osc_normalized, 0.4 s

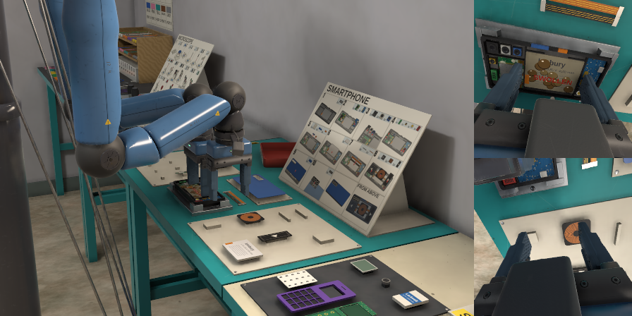R 370 -157 67, 0 0 -100, 100 0 0, 70. L 350 -17 40, 0 0 -100, 0 -100 0, 84. Base. Camera -170 -1396 585, 39 87 -31, 91 -41 0

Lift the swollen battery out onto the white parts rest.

[0.000, 0.000, 0.000, 0.000, 0.000, 0.000, -0.49, -0.002, 0.000, -0.031, 0.000, 0.000, 0.000, -0.79, 0.000, 0.000, 0.000]
